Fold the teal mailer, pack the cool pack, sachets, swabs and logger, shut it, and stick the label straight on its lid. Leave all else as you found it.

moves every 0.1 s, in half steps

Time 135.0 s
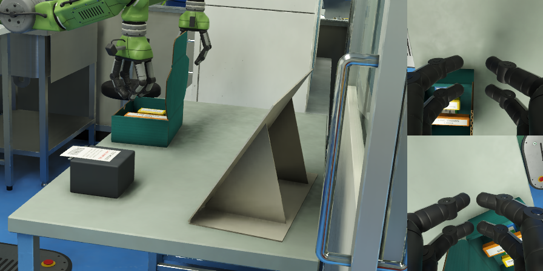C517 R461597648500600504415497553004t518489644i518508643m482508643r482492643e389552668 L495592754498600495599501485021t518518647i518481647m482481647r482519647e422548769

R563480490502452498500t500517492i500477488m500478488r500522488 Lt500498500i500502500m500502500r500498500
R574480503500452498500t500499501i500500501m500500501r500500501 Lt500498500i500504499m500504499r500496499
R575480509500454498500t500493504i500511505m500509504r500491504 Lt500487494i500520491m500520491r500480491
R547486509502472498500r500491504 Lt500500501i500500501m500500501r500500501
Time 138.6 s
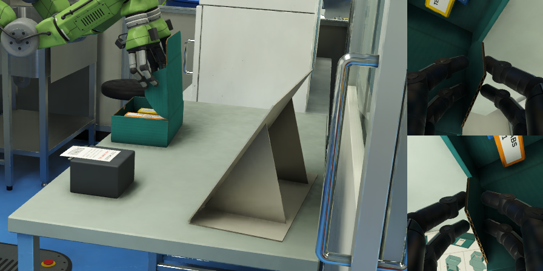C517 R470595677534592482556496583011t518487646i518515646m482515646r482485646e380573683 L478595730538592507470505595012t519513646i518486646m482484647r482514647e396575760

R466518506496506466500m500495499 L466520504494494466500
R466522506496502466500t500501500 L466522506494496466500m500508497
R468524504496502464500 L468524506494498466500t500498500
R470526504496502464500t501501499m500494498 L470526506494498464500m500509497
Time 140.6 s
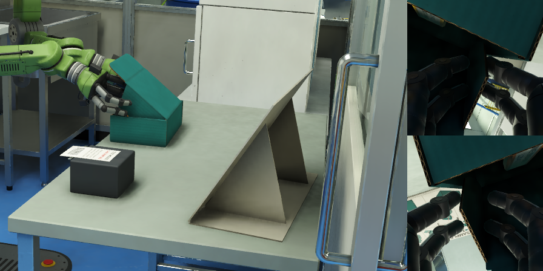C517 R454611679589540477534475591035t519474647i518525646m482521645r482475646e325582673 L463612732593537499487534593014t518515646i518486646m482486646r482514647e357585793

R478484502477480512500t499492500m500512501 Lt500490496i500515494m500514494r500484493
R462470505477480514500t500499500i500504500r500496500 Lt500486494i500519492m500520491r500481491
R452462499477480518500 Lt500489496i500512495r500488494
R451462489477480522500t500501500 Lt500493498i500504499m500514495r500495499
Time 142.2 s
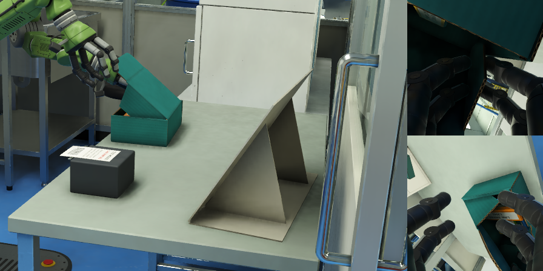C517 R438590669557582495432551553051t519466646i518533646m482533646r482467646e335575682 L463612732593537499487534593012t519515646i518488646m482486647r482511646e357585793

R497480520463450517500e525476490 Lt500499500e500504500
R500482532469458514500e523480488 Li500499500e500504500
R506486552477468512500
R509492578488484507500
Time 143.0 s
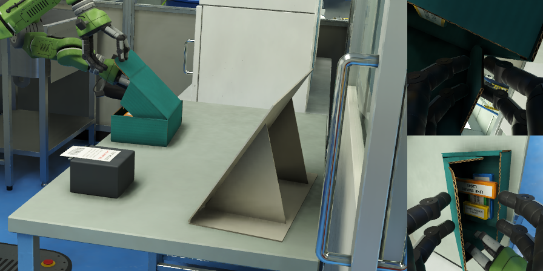C517 R441587696549586491415550514051t519466646i518533646m482533646r482467646e347571679 L463612732593537499487534593013t519516647i518487646m482485647r482511646e357585793

R488518529
R489510511500498500500t500501500
R494504502
Rt500503500i500495500m500495500r500505500
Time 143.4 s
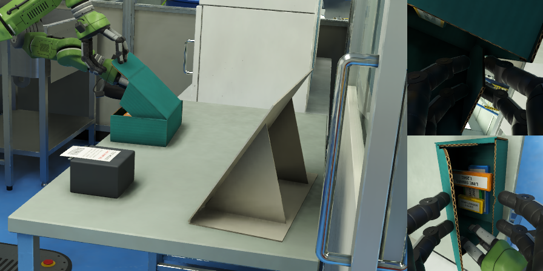C517 R440589700550586491415550513051t519466646i518533646m482533646r482466647e347572678 L463612732593537499487534593013t519516647i518487646m482486647r482511646e357585793

Rt500508499i500488498m500488498r500513498
Rt500512498i500482496m500483496r500519496
Rt500506499i500493498m500493498r500509498 L498496502504504500500t500499500m500501500
Rt500505500i500496500m500496500r500507499 L496494504512512501500t500499500m500501500
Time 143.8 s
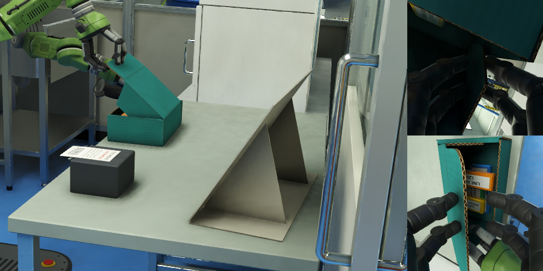C517 R440589700550586491415550513027t519476645i518519644m482519644r482477645e347572678 L463612732593537499488533594013t519516647i518487646m482485647r482511646e357585793

Ri500500501m500500501 L494492504520520503500t500501500i500499500m500499500r500501500
Rt500501501i500501502m500501502r500502501 L492490507524524504500t500501500i500498500r500502500
Ri500501501 L484486507526524506500t500502500i500497500m500497500r500503500
L466474508526522506500t500503500i500496500m500496500r500504500
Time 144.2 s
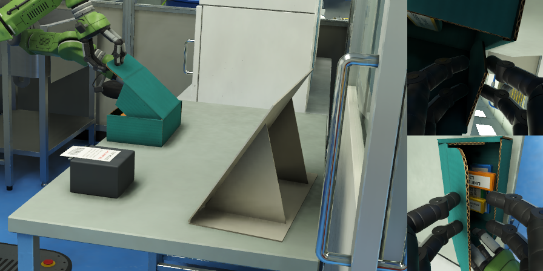C517 R440589700549586491415550513028t519477646i518520646m482521646r482477646e347572678 L461610733591541490503516599017t519518647i518485646m482484647r482513646e352584796

L455464513527522508500t500508499i500491500m500491499r500510500
Ri500501500 L455462521527522512500t500512499i500486500m500487499r500515500
Rm500501500r500501500 L469466542525518516500t500515499i500483500m500484499r500519500
L493474573524512524500t500516500i500482500m500482500r500520501
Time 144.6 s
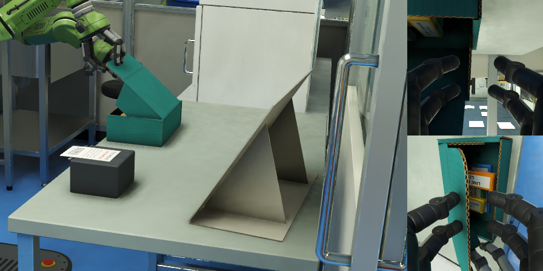C517 R439589700550586491415550513028t519477646i518521646m482521646r482477646e347572678 L453602739584552486518498598042t519530647i518472647m482472646r482527646e345580801

L518480587520508531500t500517500i500481500m500482500r500519501
L537486574516506535500t500513500i500485500m500485500r500515500
R496506498 L557492546513502539500m500491500
R484524501r500501500 L585500514507496548500
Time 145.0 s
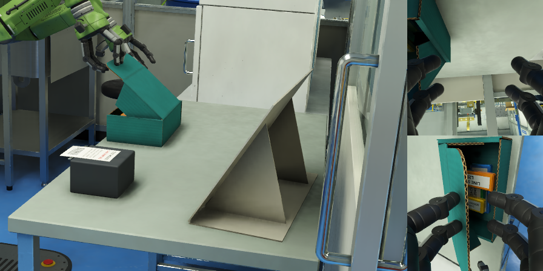C517 R439589700550586491415550513029t519477646i518521646m482522646r482476646e346572678 L459600754568573490524492597078t519548647i518454647m482453647r482546647e349582784

R470544504 L603506489504492552500
R460562507 L607506477504490552500
R458572507 L598506469501490548500
R460578505 L583506456501492542500
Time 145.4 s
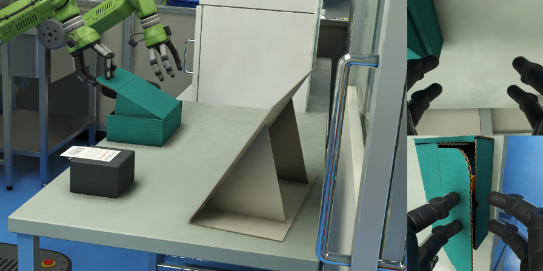C517 R432602702550586491415550513029t519477646i518521646m482522646r482476646e337575673 L481602750537593494519498598080t519548647i518452647m482452647r482548646e391579771

R466582504r500501500 L562508442502494536500
R474584504i500501501 L539510421504496526500
R484578501 L524516406501498520500
R492566501t500496501i500507501m500506501r500497500 L515518401501500516500
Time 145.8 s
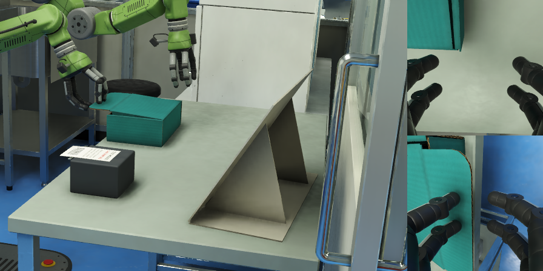C517 R427619702550586491415550513030t519477646i518522646m482522646r482475647e331577668 L491605734516599497516500599080t519548647i518452647m482452647r482548646e413569761

R502554500t500490501i500511501m500511501r500490500 L513518397501500514500
R512548497t500491500i500510500r500490500 L513520395501500512500
R518538497r500492500 L515522397501500512500
R512522499t500498500 L515524401501500512500
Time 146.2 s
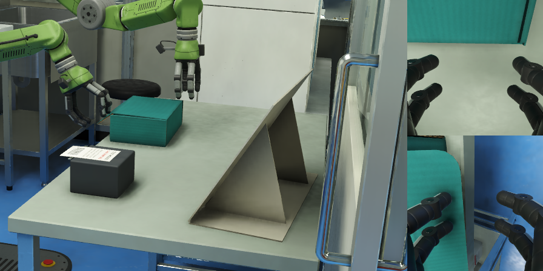C517 R429629702550586491415551513049t519467647i518532647m482532647r482463646e331579669 L494609712506600499516500599080t519548647i518452647m482452647r482548646e424559748

R498504504500500506500 L508532417501500510500
R475482512503500518500r500502500 L497548452500500506500
R459466521504500528500r500503500 L485552481498500502500
R454458527504500532500t500501500r500503501 L476538498
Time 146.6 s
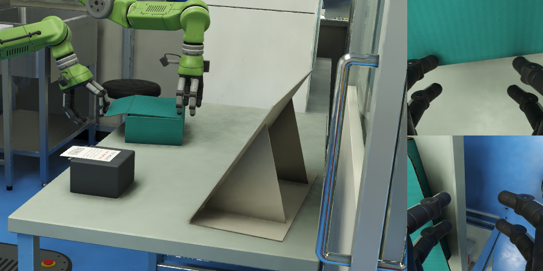C517 R424627704541591493410541514051t519466647i518533647m482532647r482464646e333578670 L495616700500600500516500599078t519548647i518454646m482452647r482548646e429551740

R458454525504500528500 L474530508
R469446516503500520500r500502500 L478528508i500497501
R482448507503500512500r500502500
R494468504 Li500497501
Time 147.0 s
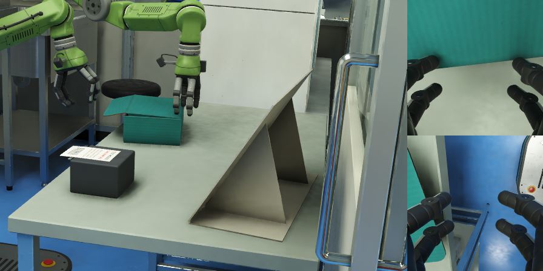C517 R417616708527596496405527515050t519467647i518533647m482532647r482466647e336575672 L493617700500600499516501599079t518548646i518454645m482452647r482548646e428553741

R498488502 Li500497502
L486528507t500499501i500496502
hold
Li500495502
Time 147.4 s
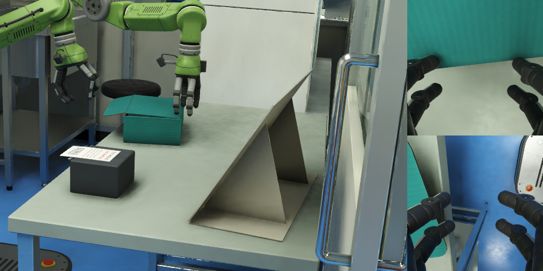C517 R417615708526596496405527515050t519467647i518533647m482532647r482467647e337575672 L493616700500600499516501599079t518548647i518453646m482452647r482548646e428553741

hold
R500500500 Li500495502
hold
R502500502
Li500494501
hold
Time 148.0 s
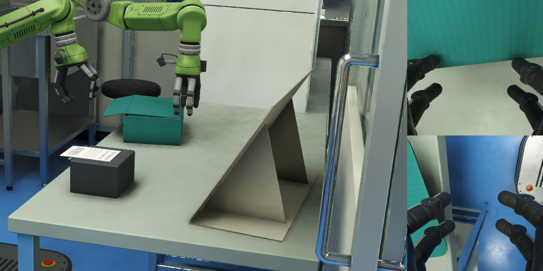C517 R417615708526596496405526515050t519467647i518533647m482532647r482467647e337575672 L493616700500600498516502599078t518548647i518453647m482452647r482548646e428553741

hold
L488518503i500493501
L488506503t501501500
L488494503
L494482504
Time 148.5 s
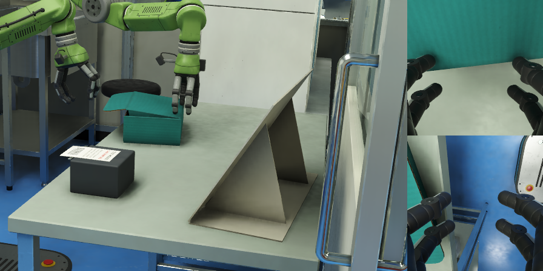C517 R417615708526596496405526515050t519467647i518533647m482532647r482467647e337575672 L493615701499600499516501599085t519548647i518448648m482452647r482548646e427554742

R496498500 L509484513502492498500
L526494526502484498500t499500500i500502499
L534500532500482500500i500505499
L532506530500484500500
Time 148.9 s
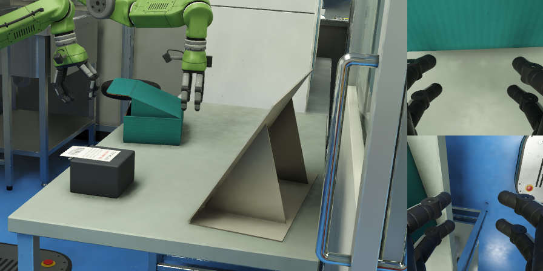C517 R417615708526596496405526515050t519467647i518533647m482532647r482467647e337575672 L498614705500600500506500600082t518548647i518450647m482452647r482548646e430551743

L515522519500490500500
L499536508
L486528503
L478514502
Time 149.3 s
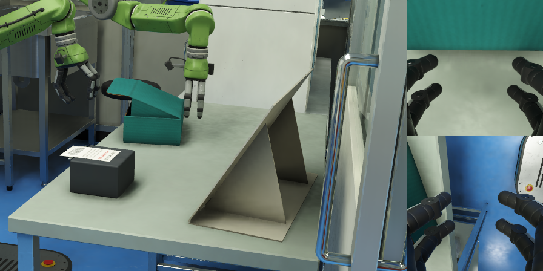C517 R417615708526596496405526515050t519467647i518533647m482532647r482467647e337575672 L498620707500600500503500600081t518548647i518451647m482452647r482548646e431551744

hold
hold
hold
Li500501500
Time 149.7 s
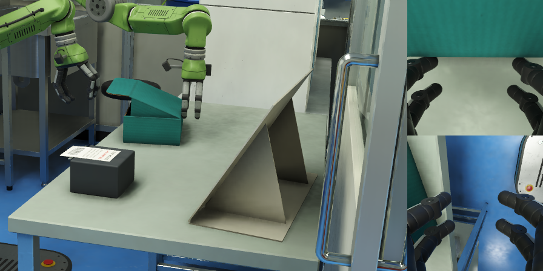C517 R417615708526596496405526515050t519467647i518533647m482532647r482467647e337575672 L497620707500600500503500600081t518548647i518451647m482452647r482548646e429553744

hold
L496498502
hold
hold
hold
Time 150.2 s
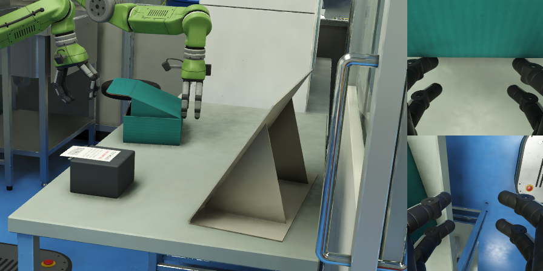C517 R417615708526596496405526515050t519467647i518533647m482532647r482467647e337575672 L497620707500600500503500600081t518548647i518452647m482452647r482548646e429554744

R507476481499484512500
R517456463500472522500
R534460470501478520500
R543476485501490514500
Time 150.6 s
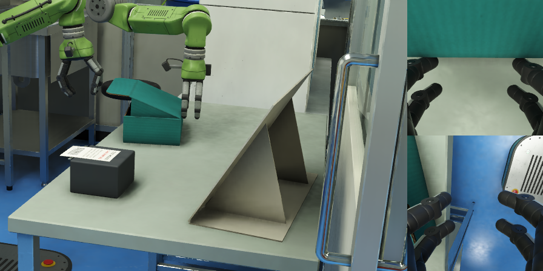C517 R421609702515599499401515502050t519467647i518533647m482532647r482467647e343571677 L497620707500600500503500600081t518548647i518452647m482452647r482548646e429554744

R540492495
R530504500
R524512504500500496500 L496498502
R523514506500502494500r500497500
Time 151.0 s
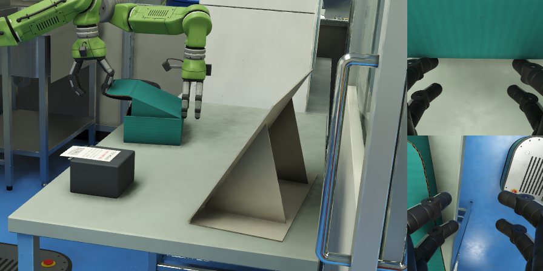C517 R428609702513599500401513501050t519467647i518533647m482532647r482474646e350571680 L497620707500600500502500600081t518548647i518452647m482452647r482548646e429554744

R524514504500502494500r500492501 L496500502500500500500
R526516502499502492500t500498500r500489501
R526518504499500492500r500487501 L494500500
R528516504499500492500t500497500r500485502 Lt501499499i500501499
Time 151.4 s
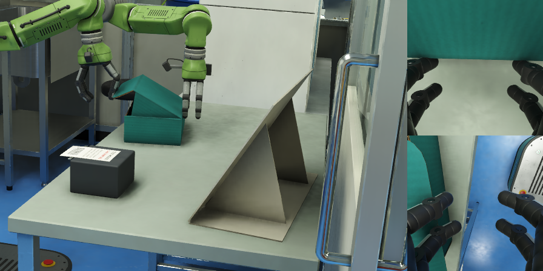C517 R433613703517599499401517501049t519468647i518533647m482532647r482474645e352573681 L498620707501600500502500600081t518548647i518452647m482452647r482548646e429554744

R528514504499500492500t500497500r500485502
R526512502499502492500r500486501
R526510502499502492500t499500500r500487501 Li500501500
R528508502499500492500t500501500
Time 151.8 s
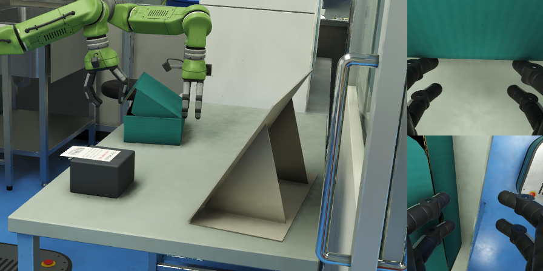C517 R439616703522598499402522502051t518466646i518533647m482532647r482467647e354575681 L497620707500600500502500600080t518548646i518452646m482452647r482548646e429554744

R528508504499500492500
R524508502499500492500
R516504503 Lt501499501
Rr500494500 Li500501501
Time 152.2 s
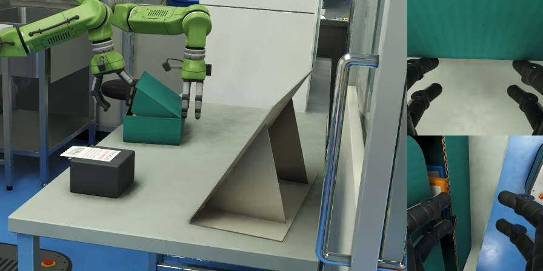C517 R444617703526596499404526501050t519467647i518533647m482532647r482464647e356576682 L497620707500600500503500600080t518548646i518452646m482452647r482548646e429554744

Rr500495499
Rr500496499
L494498500
Rr500497500 L490486503
Rr500497500 L482472503
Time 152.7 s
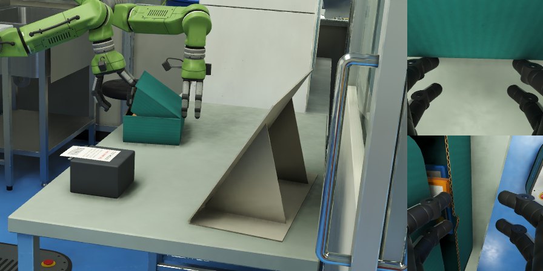C517 R445617703527596499404527501050t519467647i518533647m482532647r482464646e356576682 L497619708500600500503500600080t519548647i518452647m482452647r482548646e429554745

Rr500498500 L466464502
L448464502
R498500500500502500500 L440466502
Rr500498501 L440466502i500499499
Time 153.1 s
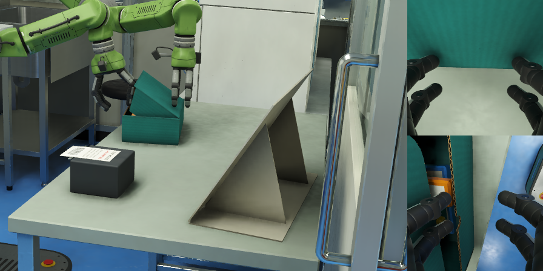C517 R444617703527596499404527501050t519467647i518533647m482532647r482465646e356576682 L488611708501600499502501600079t519547647i518453647m482452647r482548646e422560747

L440468502t500500499
L442472500
R496502500 L448480500
R492502501r500497500 L456492501
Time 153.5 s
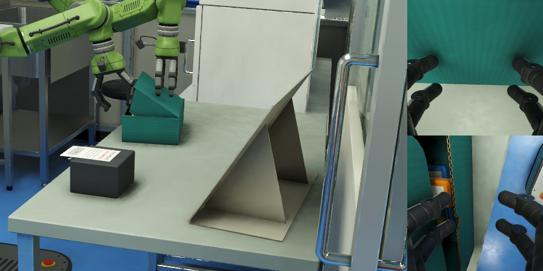C517 R444618703526596499404526501050t519467647i518533647m482532647r482468647e356576682 L477605708501600499502500600080t519547646i518452646m482452647r482548646e414564748

R490500501r500496500 L466508500t500501500
R486500501 L476520500i500500501
R476500502r500495500 L482526501t499501501
R470496500r500494500 L484528501
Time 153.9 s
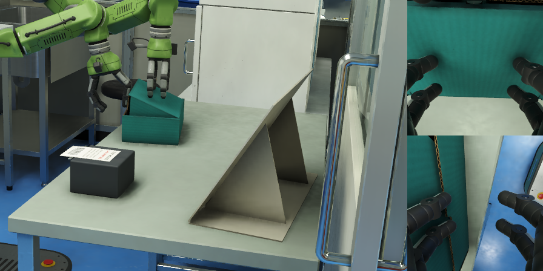C517 R441618703526596499404526502050t519467647i518533647m482532647r482468647e353577681 L472608708500600499502501600081t519548646i518452646m482452647r482548646e410567750

R478496502r500496500 L490518501
Rr500501500 L494506500t500499500
R496500500r500503500
hold
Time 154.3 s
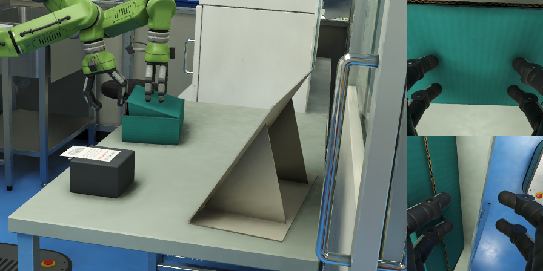C517 R438618703527596499404527502050t519467647i518533647m482532647r482466647e351577680 L471610708500600499502501600080t518548647i518452647m482452647r482548646e409568750

hold
hold
R496498502
hold
hold
R498500500
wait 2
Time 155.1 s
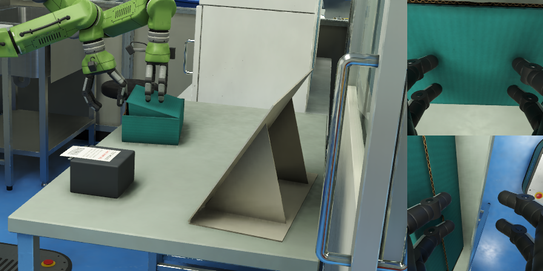C517 R438618704526596499404527502050t519467647i518533647m482532647r482467647e351577680 L471610708500600499502501600080t518548647i518452647m482452647r482548646e409568750

R493478490499500488500t500505500i500495500m500495500r500506500 L492514505500502500500t500506500i500494500m500494500r500506500
R487458481500500476500t500510500r500510500 L486526507500504500500t500511500i500487500m500488500r500512500
R482450477500502470500t500505500i500495500m500495500r500505500 L486528505t500516500i500479499m500484500r500516500
R484450475498502470500t500505500i500495500m500494500r500505500 L490522501t500517500i500474497m500482500r500517500
